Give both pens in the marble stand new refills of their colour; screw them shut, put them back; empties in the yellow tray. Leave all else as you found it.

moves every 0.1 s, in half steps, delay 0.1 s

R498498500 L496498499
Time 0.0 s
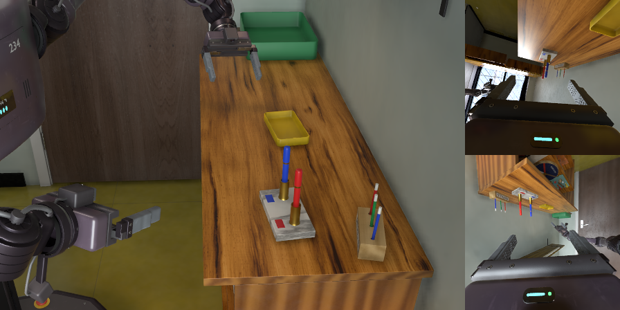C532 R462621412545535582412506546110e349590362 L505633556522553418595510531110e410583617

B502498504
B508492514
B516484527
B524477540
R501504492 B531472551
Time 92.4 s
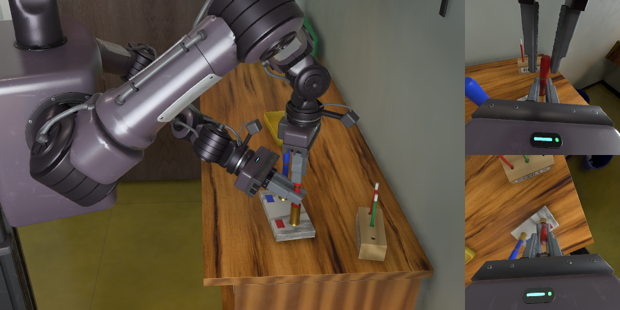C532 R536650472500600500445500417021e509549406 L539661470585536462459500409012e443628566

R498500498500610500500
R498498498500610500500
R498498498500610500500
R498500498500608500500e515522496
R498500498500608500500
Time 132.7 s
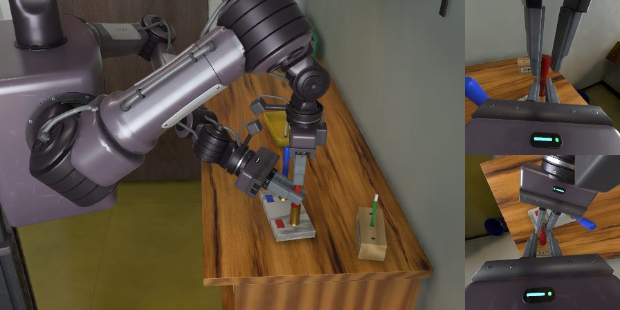C532 R536650471500600500487500599021e510550406 L539661470585536462459499409012e453612566

R496498499500392500500e508512499
R498498498500390500500
R498498498500390500500e504502503
R496500499500390500500
R498500500502390500500e502504502
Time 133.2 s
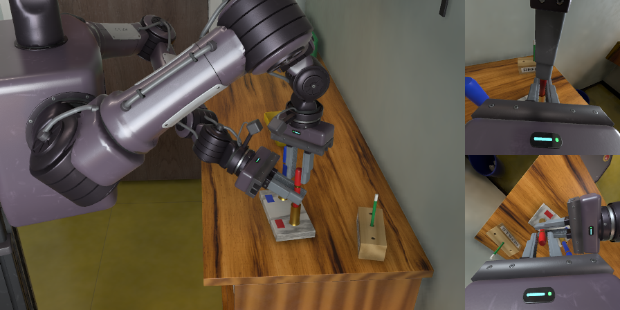C532 R536650471499600500412500548021e511550406 L539661470585536462459499409012e453612566

R498498500502390500500e504508501
R498500498500392500500e501504504
R500498498500390498500e501502504
R498498498500390500500e501500504
R496498499500390500479e501502506
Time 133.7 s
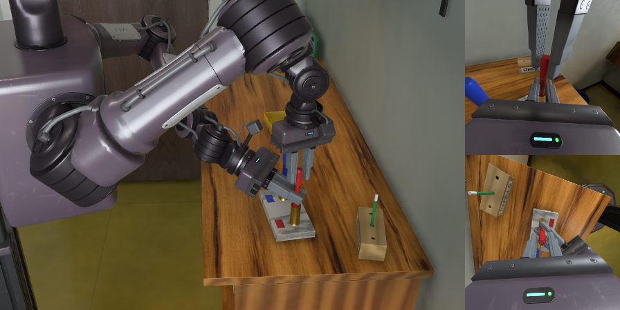C532 R536650471500600500414500448021e510550406 L539661470585536462459499409012e453612566

R498498500500392500500
R498500498500398500500
R498500498500436500500
R498498500500478500500
R498498498
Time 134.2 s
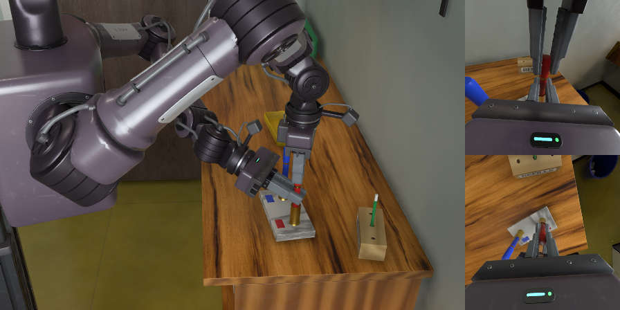C532 R536651472500600500478500402013e508548407 L539661470585536462459500409012e453612566

hold
hold
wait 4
R499498496
hold
hold
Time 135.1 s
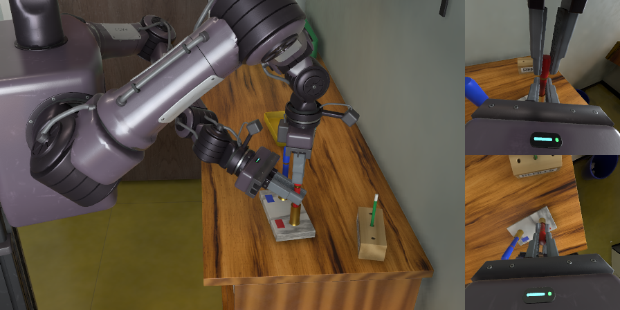C532 R536651471500600500478500403013e508548407 L539661470585536462459500409012e453612566

R498498498500546500500
R498498498500592500500
R498498498500608500500
R498498498500610500500
R498498498500610500500
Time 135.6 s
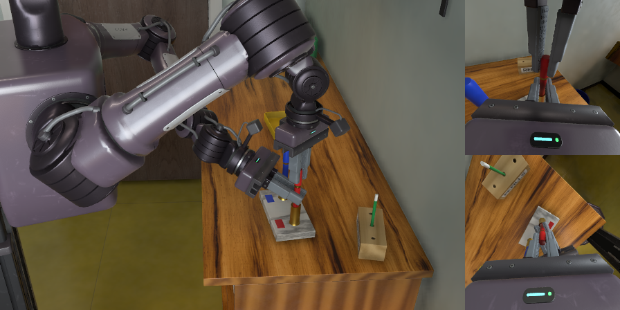C532 R536650472500600500423500436013e511551405 L539661470585536462459500409012e453612566

R496498497500610500500
R497498495500610500500
R497500495500610500500e512522498 L498500500500500502500
R497500495500610502500
R496498497500610502500e510518502
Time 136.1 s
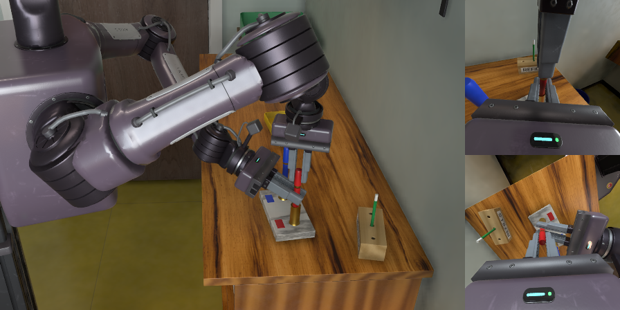C532 R536651471500600500406500535013e516558402 L539661470585536462459500409012e453611566

R496498497498608500500e503504505
R496498497498608500500e501502506
R496498497500610500500e499500506
R496498497500610500500e499502504
R496498497500608500500e499498506
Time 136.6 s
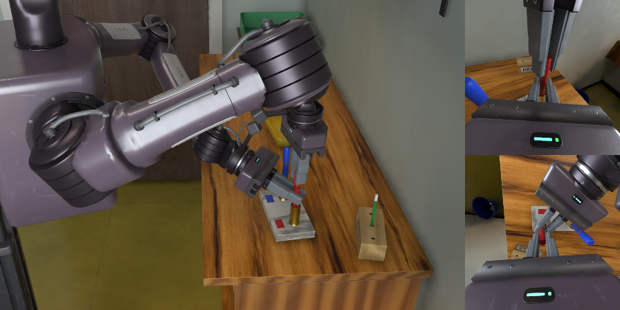C532 R536651471500600500483500599013e517560401 L539661470585536461459500409012e453611566

R496498499500610500500e501500506
R496498499500610500500e499498506
R496500499500608500500
R496498499500608500500e501502506
R498498498500610500500e499500504
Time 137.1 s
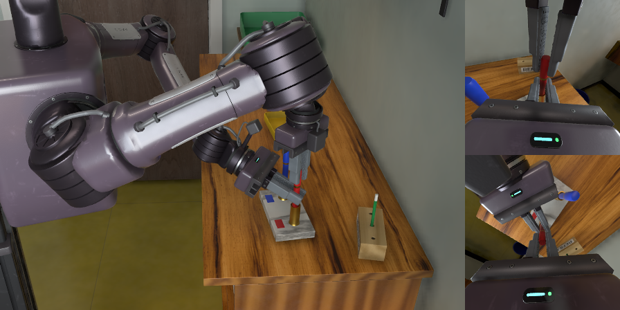C532 R536651471500600500577500564013e517561401 L539661470585536462459500409012e453611566

R496498499500610500500e499498508
R496498499500610500500e501502504
R498498500500608500500e499498506
R498500498500610500500e501502504
R498498498500610500500e499498506
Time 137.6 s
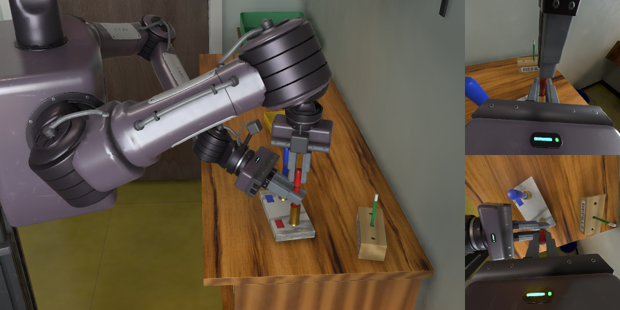C532 R536651471500600500590500456013e517560402 L539661470585536462459500409012e453611566

R498498498500610500510e501502504
R498498498500610500508
R498498498500602500500
R498500498500562500500
R498498498500514498500
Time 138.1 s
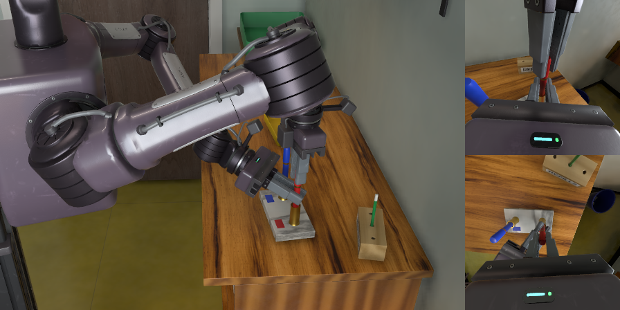C532 R536651471500600500522500402021e519564401 L539661470585537462459499409012e453611566

R496498499500456498500e492486509
R496498499500412500500
R498498500500394500500
R500500500500390500500e488478512
R500498500500390500500
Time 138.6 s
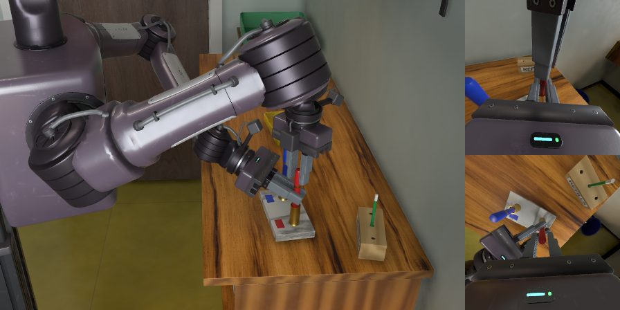C532 R536651471500600500583500444021e516559402 L539661470585537462459499409012e453611566

R496498499500390500500
R496498497500390500500e486476512
R498498498500392498500
R498498500500392498500
R498500500500390500500
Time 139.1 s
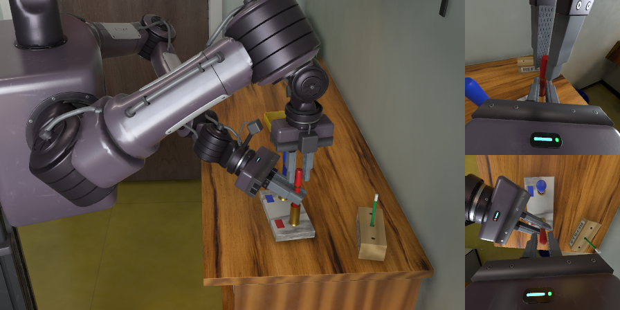C532 R536651471500600500594500533021e513553404 L539661470585537462459499409012e453611566

R498500500500390500500
R498500498500392500500e497498506
R498498498500390500500e502504502
R498498498500390500500e504506503
R498498500500390500500
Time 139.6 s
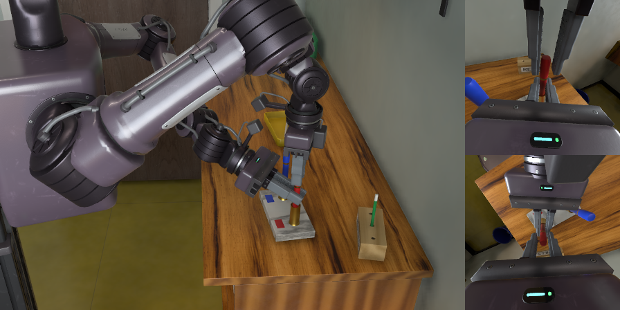C532 R536651471500600500508500600021e511551405 L539661470585537462459499409012e453611566

R498498500500390500500e501502504
R498498500500390500500e506508501
R498500498500392500500
R498500498502392500500e502502502
R498498500502390500500e504504501
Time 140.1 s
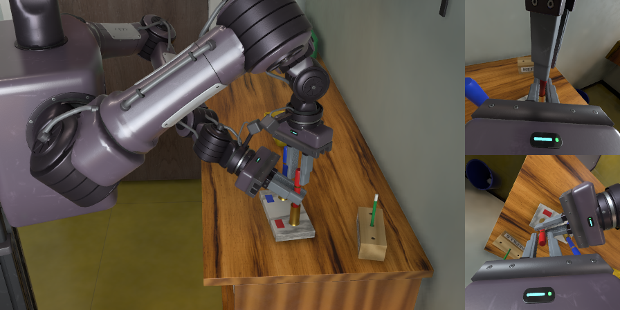C532 R536651471500600500424500566021e510550406 L539661470585537462459499409012e453611566

R498498498500390500500e503504505
R498498498500390500500e501504504
R498500500500390500500e499502506
R498498500500392498500e501502504
R498498500500390500500e501500504
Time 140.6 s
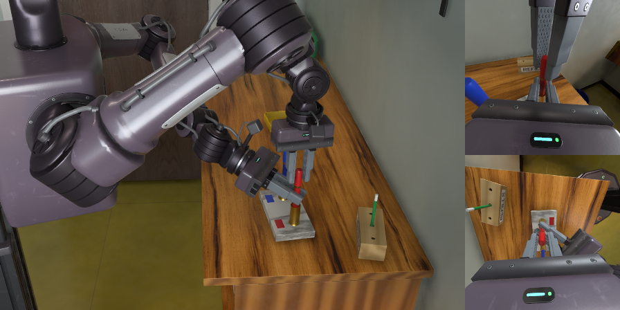C532 R536651471500600500409500458021e510550405 L539661470585537462459499409012e453611566

R498500498500390500479e501502504
R498500498500390500500
R498498498500398500500
R498498500500438500500
R498498500500478500500
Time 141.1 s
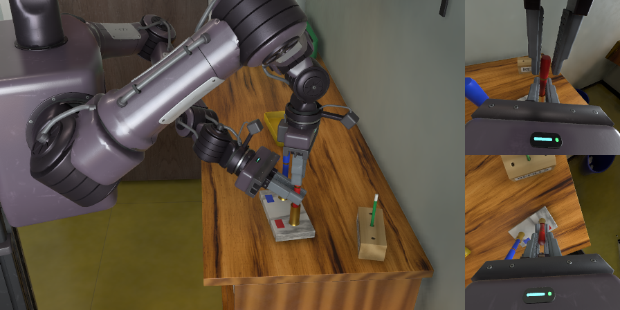C532 R536651471500600500474500403014e509548407 L539661470585537461459499409012e453611566

hold
hold
hold
hold
R496498497500548500500
R496498497500594500500
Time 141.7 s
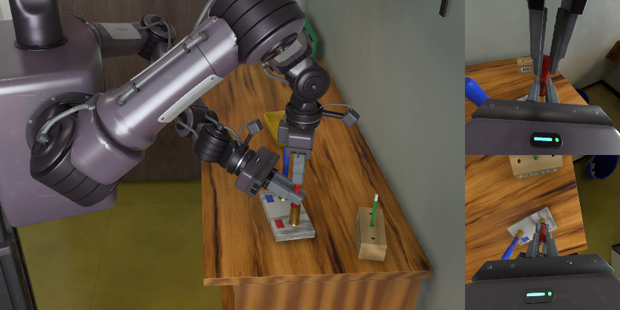C532 R536651471500600500473500404013e508547407 L539661470585537461459499409012e453611566

R498500498500608500500
R498500498500608500500
R498500498500608500500
R496500497500610500500
R496500497500610500500
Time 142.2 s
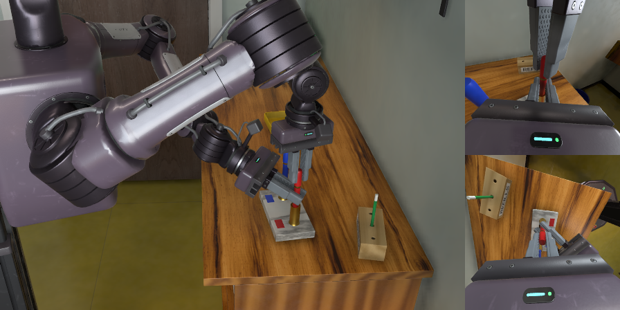C532 R536651471500600500401500483013e514556403 L539661470585537462459500409012e453611566

R496500497500610500500e513522496
R498498498500610500500
R498498498500608500500e511520498
R498500498500610500500e504508501
R496500497500610500500e502502502
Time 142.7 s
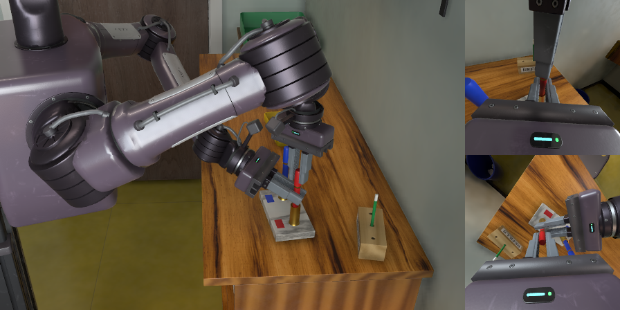C532 R536651471499600500436499577013e517560402 L539661470585537462459500409012e453611566

R496498499500610498500e499498504
R496500499500608498500e499500504
R498500500500608500500e499500504
R498498498500610500500
R498498498500610500500e501502504
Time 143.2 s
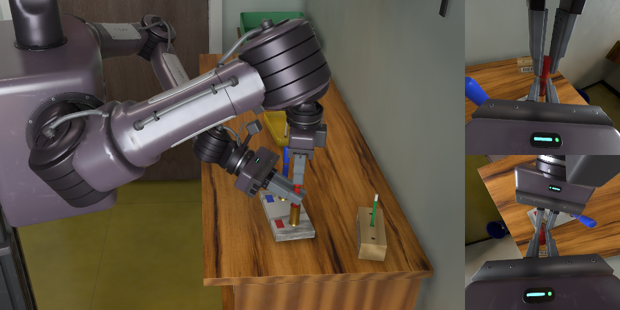C532 R536651471499600500524500597013e517560402 L539661470585536462459500409012e453611566

R498500498500610500500e499500504
R496500497498608498500e497496508
R496498499498608500500e501502506
R496498499500610500500e499498506
R498500498500610500500e501502504
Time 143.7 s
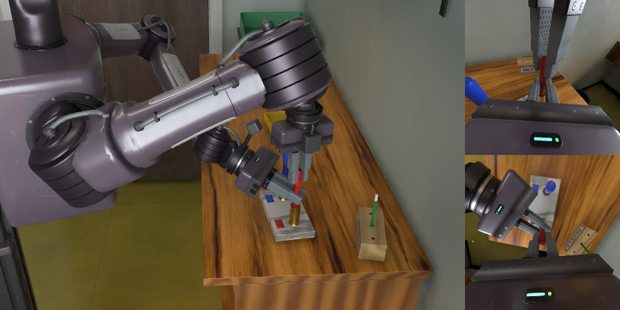C532 R536651471500600500596500528013e517561402 L539661470585536461459499409012e453612566

R498500498500610500500e499498506
R498500498498610500500
R496498497498608500500e499498508
R498500498500608500510e499498506
R496498497500610500508
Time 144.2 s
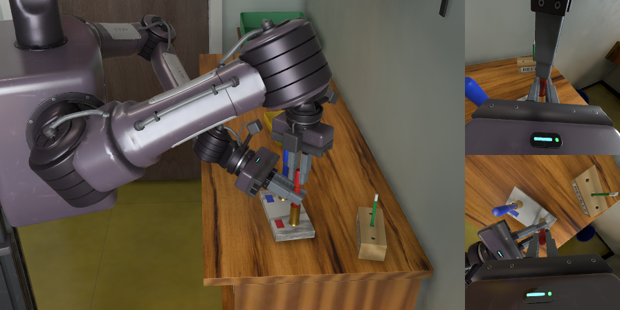C532 R536651471500600500572500431013e517560402 L539661470585536461459499409012e453611566

R498498498500602500500
R498500498500564500500
R498500498500516500500
R496498499500458500500e494488511
R496498499500414500500
